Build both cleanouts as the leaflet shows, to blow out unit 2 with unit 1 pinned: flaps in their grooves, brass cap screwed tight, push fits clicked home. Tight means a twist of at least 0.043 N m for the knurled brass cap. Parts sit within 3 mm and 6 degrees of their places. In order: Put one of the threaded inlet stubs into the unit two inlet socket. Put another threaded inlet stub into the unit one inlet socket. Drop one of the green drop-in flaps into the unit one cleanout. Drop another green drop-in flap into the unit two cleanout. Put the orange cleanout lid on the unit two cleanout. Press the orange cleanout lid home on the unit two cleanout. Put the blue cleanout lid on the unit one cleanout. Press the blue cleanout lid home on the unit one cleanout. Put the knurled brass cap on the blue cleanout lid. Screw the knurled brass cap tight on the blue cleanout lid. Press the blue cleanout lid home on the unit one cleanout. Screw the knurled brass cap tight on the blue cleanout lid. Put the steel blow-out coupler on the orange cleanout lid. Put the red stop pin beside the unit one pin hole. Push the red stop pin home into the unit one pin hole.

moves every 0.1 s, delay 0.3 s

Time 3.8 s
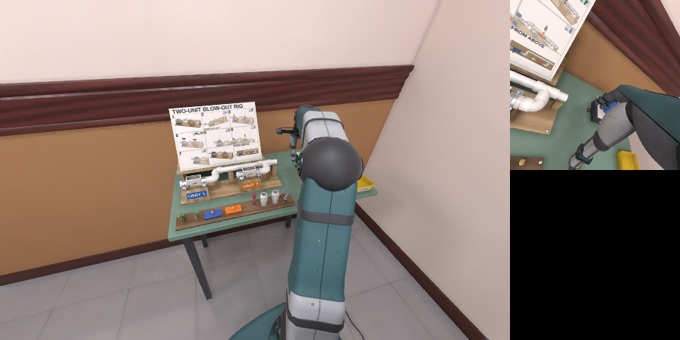C537 R542605426500600500513500599096t515488623i521606624m504606625e531542309 E474537

hold
R500499500
R500496500e500496500
R500491500e500491500
R500486500e500486500
R500483500e500482500
R500479500e500479500
R500476500e500478500
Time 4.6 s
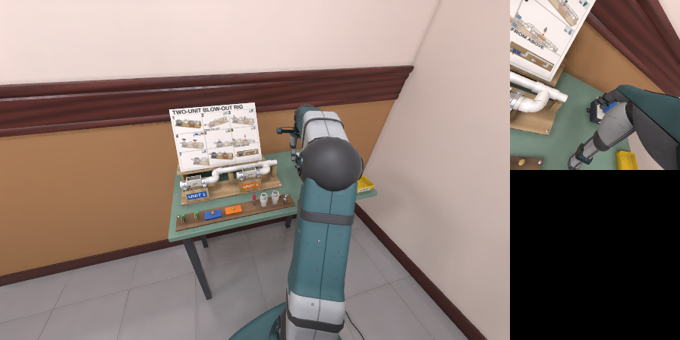C537 R542605426500600500513500599096t515488623i521606624m504606625e531542309 E474537

R500473500e500478499
R500474500e500478500
R500477500e500478500
R500479500e500478500
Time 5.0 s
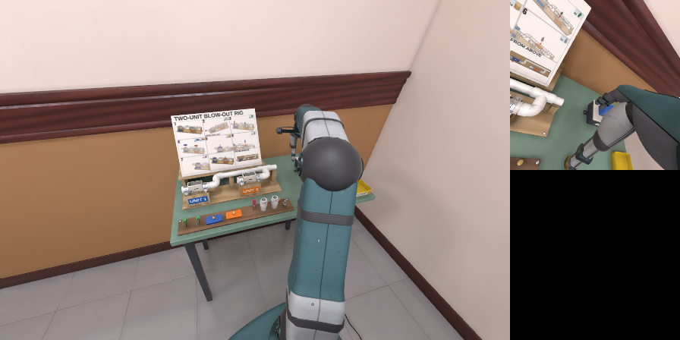C537 R542605426500600500513500599096t515488623i521606624m504606625e531542309 E474537

R500479500e500478500
R500478500e500478500
R500477500e500478500
R500479500e500478500
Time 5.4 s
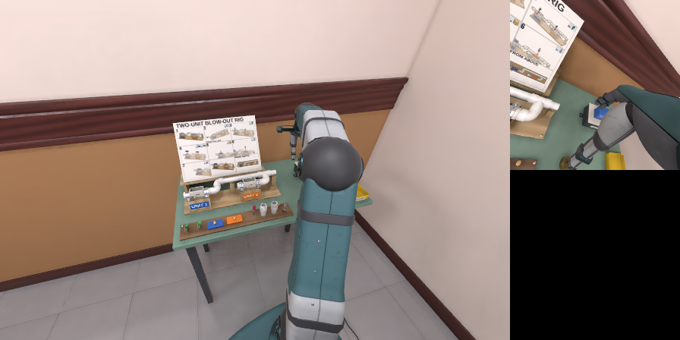C537 R542604426500600500513500599096t515488623i521606624m504606625e531542309 E474537

R500478500e500478500
R500479500e500478500
R500478500e500478500
R500479500e500478500
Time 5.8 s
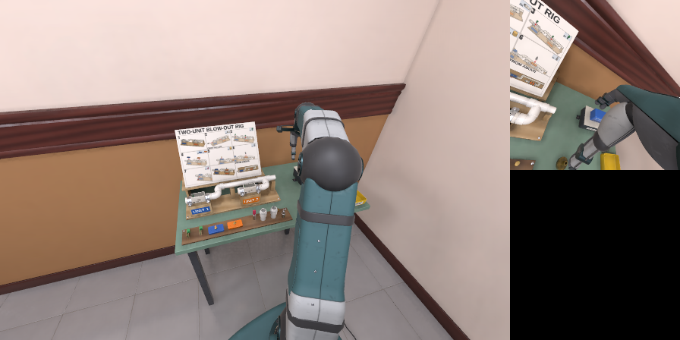C537 R542604426500600500513500599096t515488623i521606624m504606625e531542309 E474537

R500478500e500478500
R500479500e500478500
R500478500e500478500
R500478500e500478500
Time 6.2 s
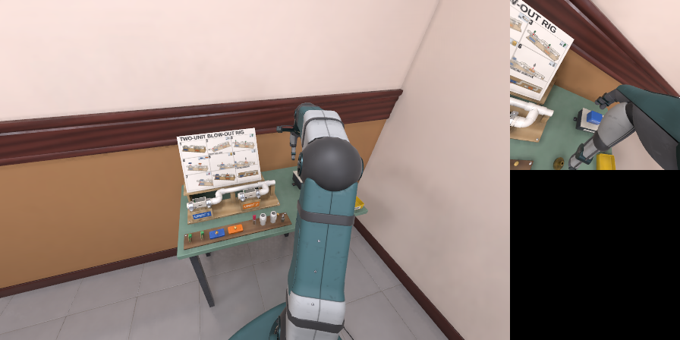C537 R542604426500600500513500599096t515488623i521606624m504606625e531542309 E474537

R500477500e500478500
R500478500e500478500
R500478500e500478500
R500479500e500478500
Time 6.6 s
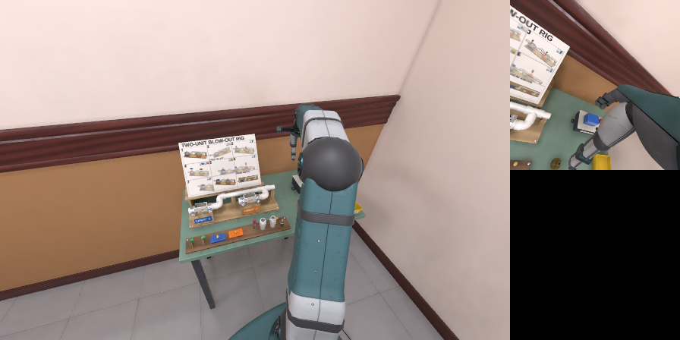C537 R542604426500600500513500599096t515488623i521606624m504606625e531542309 E474537

R500478500e500478500
R500479500e500478500
R500478500e500478500
R500478500e500478500
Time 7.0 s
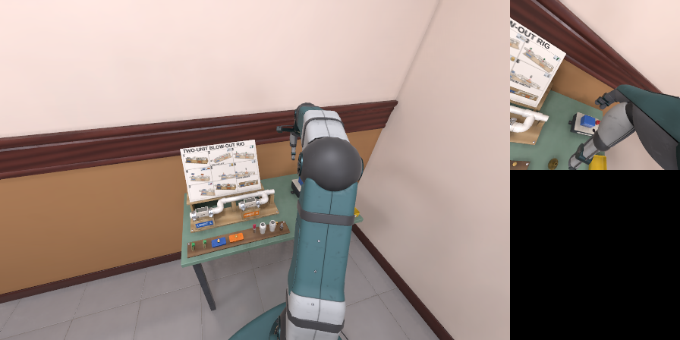C537 R542604426500600500513500599096t515488623i521606624m504606625e531542309 E474537

R500480500e500478500
R500484500e500478500
R500489500e500484500
R500493500e500492500
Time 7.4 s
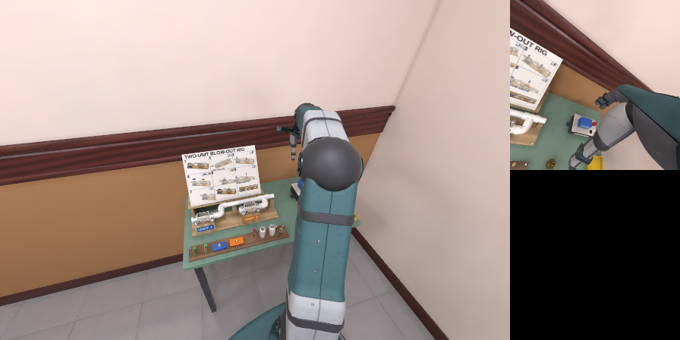C537 R542604426500600500513500599096t515488623i521606624m504606625e531542309 E474537

hold
hold
hold
hold
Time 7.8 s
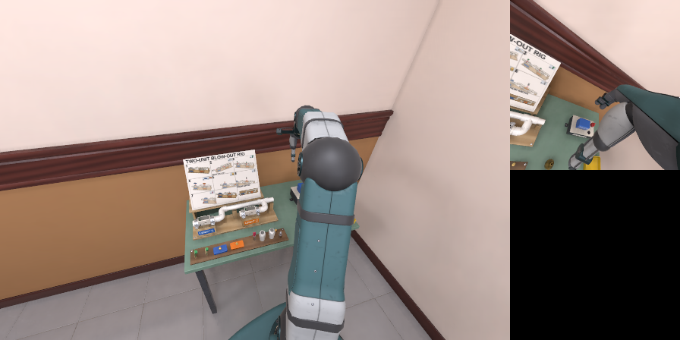C537 R542606426500600500513500599096t515488623i521606624m504606625e531542310 E474537

B500500501
B500500505
B500500513
B500500522
R499500500 B500500530
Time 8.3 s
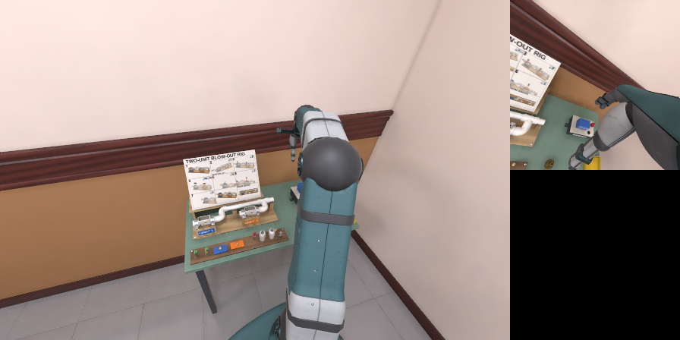C537 R542605426500600500513500599096t515488623i521606624m504606625e531542309 E474537

B500500538
R499500500 B500500546
B500500553
B500500559
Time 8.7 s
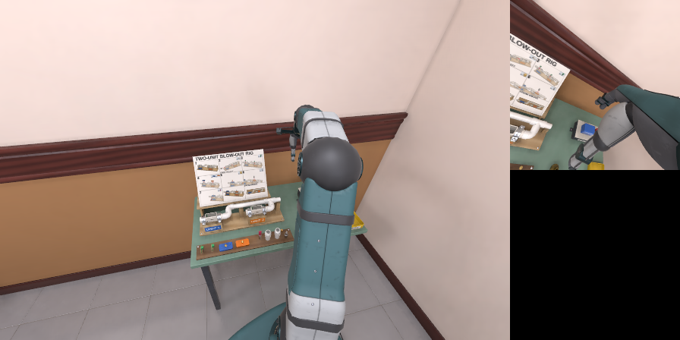C537 R542605426500600500513500599096t515488623i521606624m504606625e531542310 E474537

B500500564
R499499500 B500500571
B500500576
B500500579
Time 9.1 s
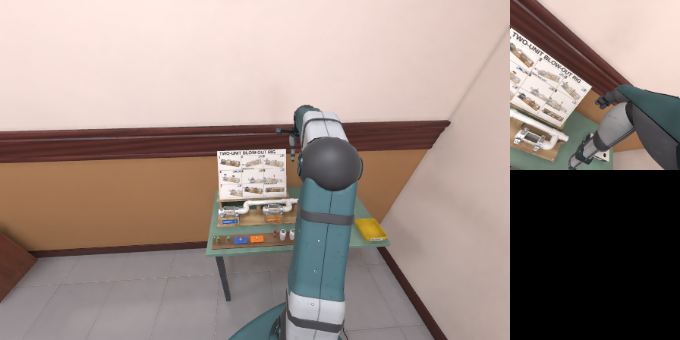C537 R542605426500600500513500599096t515488623i521606624m504606625e532542310 E474537

B500500581
B500500584
B500500586
B500500588
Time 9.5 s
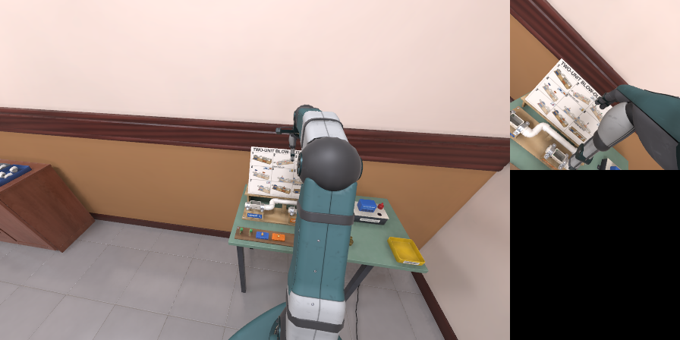C537 R542605426500600500513500599096t515488623i521606624m504606625e532542310 E474537

B500500586
B500500586
B500500585
B500500582
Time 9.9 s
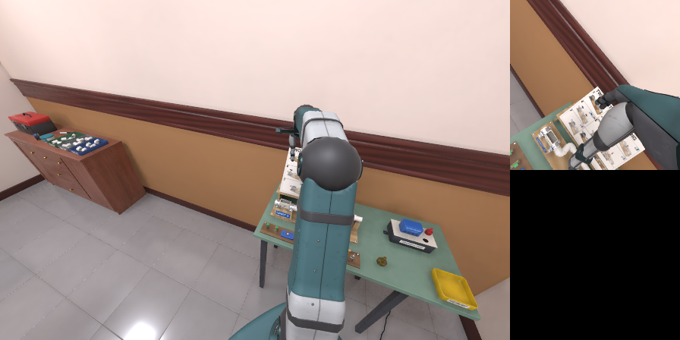C537 R542605426500600500513500599096t515488623i521606624m504606625e532542310 E474537

B500500578
B500500573
B500500569
B500500564
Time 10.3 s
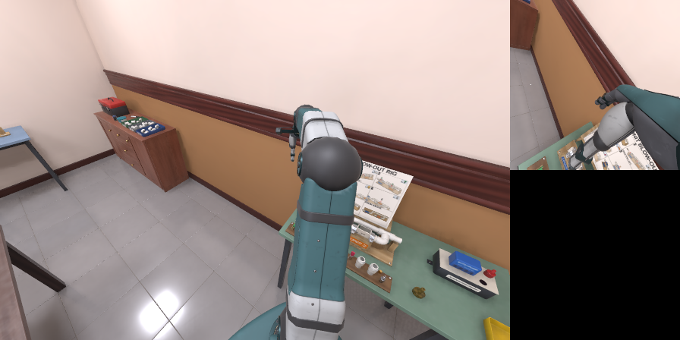C537 R542605426500600500513500599096t515488623i521606624m504606625e532542310 E474537

B500500557
R500500500 B500500550
B500500543
R501500500 B500500536
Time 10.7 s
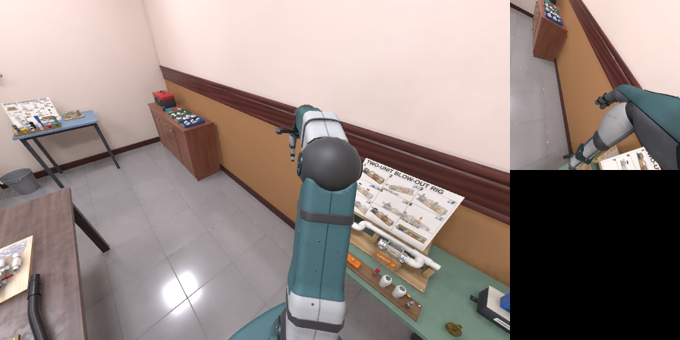C537 R542605426500600500513500599096t515488623i521606624m504606625e532542310 E474537

B500500528
B500500519
R500500500 B500500510
R501500500 B502500501
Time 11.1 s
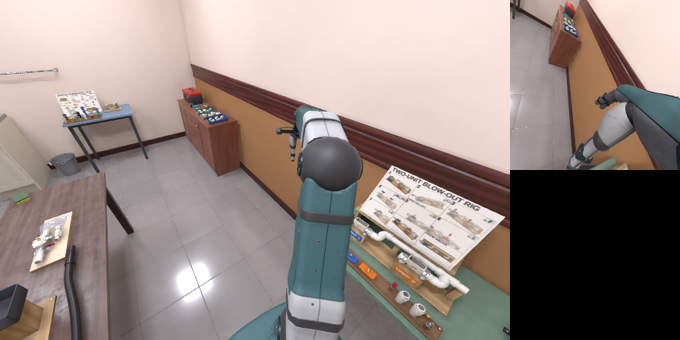C537 R542605426500600500513500599096t515488623i521606624m504606625e531542310 E474537

B510500491
B521500479
B534499466
R500502503 B544498455
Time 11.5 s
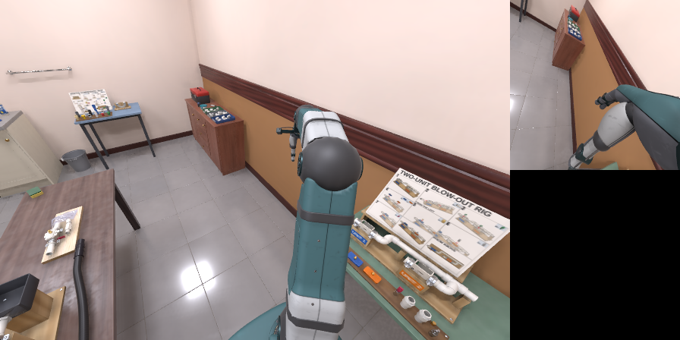C537 R542605426500600500513500599096t515488623i521606624m504606625e531542310 E474537

B554497447
B560497442
B565496437
B568496434
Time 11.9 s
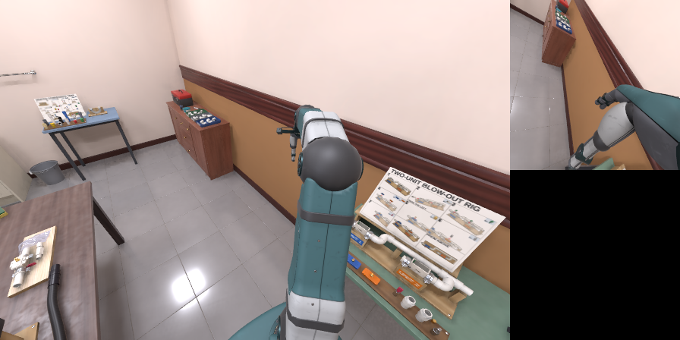C537 R543605426500600500513500599096t515488623i521606624m504606625e531542307 E474537

B568496434
B566496437
B562496440
B554497448
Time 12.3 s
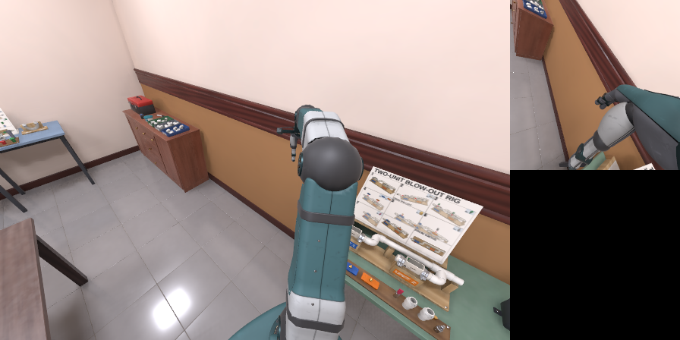C537 R543605426500600500514500599096t515488623i521606624m504606625e532542306 E474537

B545498457
B535499467
B523499478
R500499499 B511499489
